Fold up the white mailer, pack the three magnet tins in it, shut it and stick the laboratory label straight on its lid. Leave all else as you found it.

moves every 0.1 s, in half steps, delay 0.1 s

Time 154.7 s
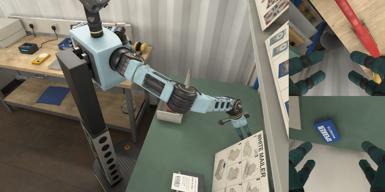C543 R615717408547588500499500600082t518451631i519549631m481549631r481451631e527632381 L460700575520597516439500579036t519526611i519474610m481474611r481526611e374647579

R500496500
hold
hold
hold
R520526490499500490500
R542554480501500479500
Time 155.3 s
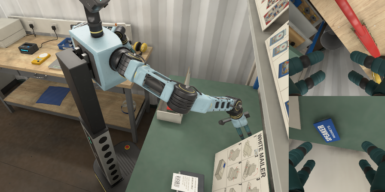C543 R616717408547588500499500600082t518451631i519549631m481549631r481451631e527633382 L460700575520597516439500579036t519526611i519474610m481474611r481526611e374647579

R559576473500500471500
R566586469499500467500
R562586470499500467500
R555584475500500471500
R538576481500500477500
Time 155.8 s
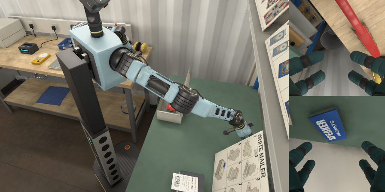C543 R629734402564577501499499600082t518451631i519549631m481549631r481451631e532646393 L461700575520597516439500579036t519526611i519474610m481474611r481526611e374646579

R526566489
R510554491
R500538492
R492524492
hold
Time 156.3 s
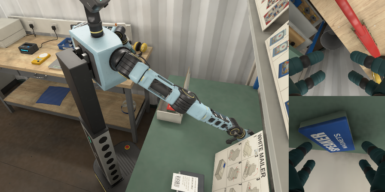C543 R632743401568573501499499600082t518451631i519549631m481549631r481451631e532660407 L460700575520597516439500579036t519526611i519474610m481474611r481526611e374646579

Rt500512500i500488500m500488500r500511500
hold
Rt500512500i500489500m500488500r500511500
R498500501t500512500i500489500m500488500r500511500
Rt500510500i500488500m500489500r500511500
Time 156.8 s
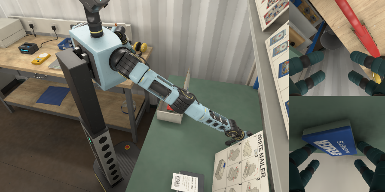C543 R632744400568573501499500600059t518463631i519539631m481537631r481463632e532660407 L460700575520597516439500579036t519526611i519474610m481474611r481526611e374646579

Rt500504499i500493499m500494499r500506499
Rt501513497i500476495m500481495r500519495
Rt501523494i500462489m500469489r500531489
Rt500527493i500458486m500467487r500533487
Rt500532490i500454482m500474487r500527487
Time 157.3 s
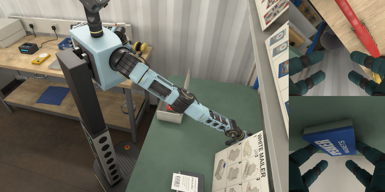C543 R632744400568573501499500600054t519467630i519536631m481512626r481487626e532660408 L460700575520597516439500579036t519526611i519474610m481474611r481526611e374647579

Rt500530491i500456484m500489495r500511495
Rt500526493i500461488m500495499r500505499
Rt500522495i500466491m500499501r500500501
Rt500519496i500470493m500503502r500497502
Rt500517497i500474494m500505502r500495502
R501486504t500514498i500478496m500508503r500492503
R497472505t500513499i500479497m500508503r500492503e514450459
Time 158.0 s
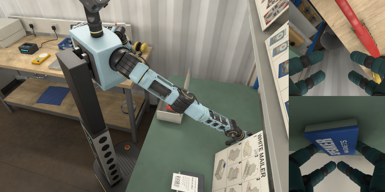C543 R632743401568573501499500600054t518467631i519537631m481511627r481488627e532660407 L460700575520597516439500579036t519526611i519474610m481474611r481526611e374647579

R490458503t500514498i500478496m500505502r500495501
R473454499501500502500t500516497i500475495m500499500r500501500
R455446504t500516497i500473495m500497499r500504499
R450432514t500517496i500472494m500495498r500505498
R442420522500500500500t500517497i500473495m500497499r500503499
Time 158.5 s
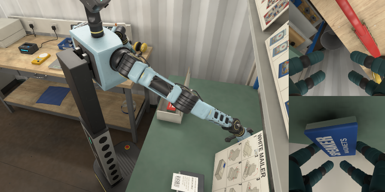C543 R628735402567574500499500600053t518467631i519537631m481512627r481488627e532647393 L461700575520597516439500579036t519526611i519474610m481474611r481526611e374646579

R424416525499498504500t500516497i500475495m500501500r500499500
R403422524500496508500t500515497i500476495m500503501r500497501
R384432522500496515500t500513498i500477496m500504502r500496502
R370444517498494517500i500478496r500496501
R363450515499494521500m500502501r500498501
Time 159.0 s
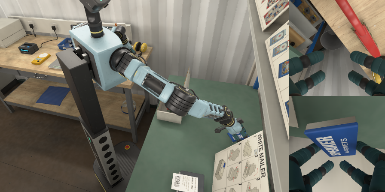C543 R610722406563578501498500600054t518467631i519537631m481513628r481486628e523630377 L460700575520597516439500579036t519526611i519474610m481474611r481526611e374647579

R362454511499494521500i500477496r500499500
R362456511500494523500t500515497i500476495m500499499r500501499
R360456511500494523500i500475495m500498499r500502499
R360456511498494523500r500502499
R360456511498494523500t500516497i500474495m500498499
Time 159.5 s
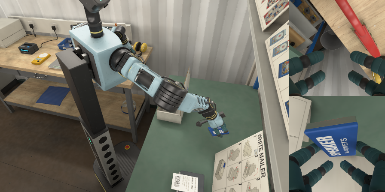C543 R583714409551586503495500600054t518468631i519537631m481513627r481486627e512615370 L460700575520597516439500579036t519526611i519474610m481474611r481526611e374647579

R362458511498494523500r500502500
R380464510499494521500
R419476508
R458486505t500514497i501476495m500501500r500499500
Ri501477496m500502501r500497501
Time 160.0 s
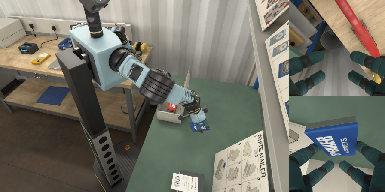C543 R562708411541591504492500600054t518468631i519537631m481512627r481487627e503604368 L460700575520597516439500579036t519526611i519474610m481474611r481526611e374647579

Rt500513498i501478496m500503501
hold
Rt500514498i501476496m500501500r500499500
Rt500515497i501475495m500498499r500502499
Rt500516497i501474495m500497499r500503499
R495496497m500497499r500503499
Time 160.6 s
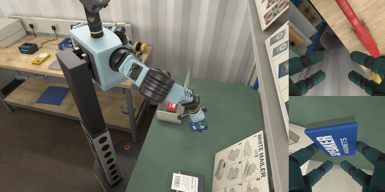C543 R562708411541591504492500600054t518468631i519537631m481513627r481486628e503604368 L460700575520597516439500579036t519526611i519474610m481474611r481526611e374647579

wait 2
Rt500514497i501476495m500502500r500498500
Ri501477496m500503501r500497501
Rt500513497i501478496
Rt500514498i501476496m500501501r500499501
Rt500516497i501474495m500498500r500502500
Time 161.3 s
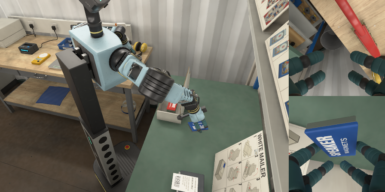C543 R562708410541591504492500600054t518468631i519537631m481513627r481486628e503604368 L460700575520597516439500579036t519526611i519474610m481474611r481526611e374647579

Ri501473494m500497499r500503499 B500501496
Ri501474495 B499504487
Rt500515497i501475495m500500499r500500499 B497508476
Rt500514498i501477496m500502501r500498501 B496511466
Rt500513497i501478496m500504501r500496501 B496513457
Ri501478496m500503501r500497501 B496516449
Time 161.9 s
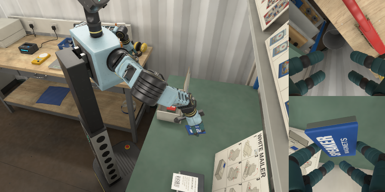C543 R552708400541591500501500600054t518468631i519538631m481513627r481486628e489603364 L467700573522597514447500585036t519526611i519474610m481474611r481526611e381647586

Ri501477496m500501501 B495519441
Rt500515497i501474494m500497499r500502499 B494521434
R496498502t500517496i501471493m500495498r500505498 B494523428
Ri501472494m500495498 B494524423
Rt500517497i501472494m500497499r500503499 B493525420
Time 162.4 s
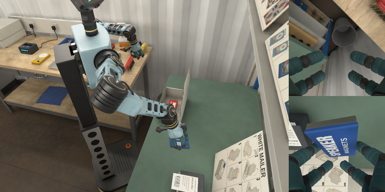C543 R528708381540591491523500597053t518468631i519537631m481511627r481487627e454604359 L483700569524597509467500594036t519526611i519474610m481474611r481526611e404647601

Rt500515497i501474494m500500501r500500501 B493526418
Ri501475495m500503501r500497501 B493526418
Rt500514498i501477496m500504502r500496502 B494526419
Rt500513498i501478496m500504501r500496501 B494525421
Ri501478496m500503501r500497501 B494524424
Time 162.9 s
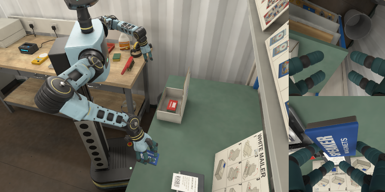C543 R488708364535591479551500586054t518468631i519537631m481512627r481486628e411604365 L501700557526597501497500600036t519526611i519474610m481474611r481526611e436647611

Ri501478496 B494522429
Rt500515497i501476495m500499499r500501499 B494520436
Rt500516497i501473494m500497499r500504499 B495518443
Ri501473495m500496499 B496516450
Ri501473494r500503499 B496513459
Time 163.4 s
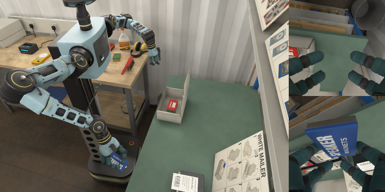C543 R451708360529591471571500570053t518468631i519537631m481512627r481487627e381604378 L513700543525597495522500597036t519526611i519474610m481474611r481526611e461647612

Ri501474495m500499500r500501500 B497510469
Rt500515497i501476495m500502500r500498500 B498507479
Rt500513498i501477496m500504501r500497501 B499503488
Ri501478496m500504501r500496501
Ri501478496
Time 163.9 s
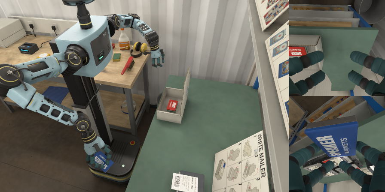C543 R441708361527591469576500565054t518468631i519537631m481513627r481486627e372604383 L516700539525597493529500596036t519526611i519474610m481474611r481526611e469647611

Rt500515497i501476495m500499500r500501500
Rt500516497i501473494m500496499r500504499
Rt500517496i501471493m500495498r500505498
Ri501472494
Rt500516497i501474495m500499500r500501500
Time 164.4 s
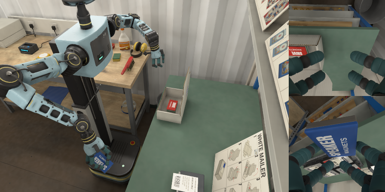C543 R441708360527591469576500565053t518468631i519537631m481511626r481488627e372604383 L516700538525597493529500596036t519526611i519474610m481474611r481526611e469647611

Rt500514497i501476495m500502501r500497501
Rt500513498i501477496m500504502r500496502
Ri501478496m500505502r500496502
Rt500512498i501478496r500497501
Rt500513498i502478496
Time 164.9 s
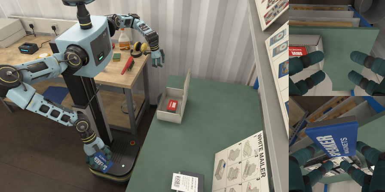C543 R441708360527591469576500565054t518467631i519537631m481515628r481485628e372604383 L516700538525597493529500596036t519526611i519474610m481474611r481526611e469647611

Ri502478496m500500499
Ri502477496r500501500 E503500
Ri502477496 E519501
Ri502477496 E546503
Ri502477496 E580505
Ri502477496 E611507
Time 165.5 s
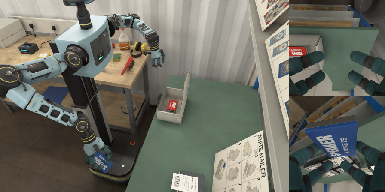C543 R441708360527591469576500565054t518467631i519537631m481514627r481485628e372604383 L516700538525597493529500596036t519526611i519474610m481474611r481526611e469647611

Ri502477496 E634508
Ri502477496 E644508
Ri502477496 E641508
Ri502477496 E625507
Ri502477496 E598505
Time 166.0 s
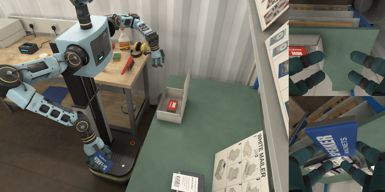C543 R441708360527591469576500565054t518467631i519537631m481514627r481485628e372604383 L516700538525597493529500596036t519526611i519474610m481474611r481526611e469647611

Ri502477496 E563503
Ri502477496
Ri502477496
Ri502477496
Ri502477496
